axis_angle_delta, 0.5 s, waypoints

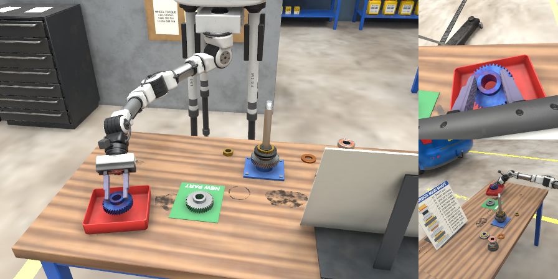R 1059 -172 80, 78 23 -58, 29 -96 0, 42. Base. Camera 1751 242 726, -84 -16 -52, -18 98 -2

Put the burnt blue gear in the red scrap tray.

position: -0.1 0.1 -4.1; rotation: 0.15 -0.99 0.05 0.2; gripper: 3.2
base: 0.0 0.0 0.0
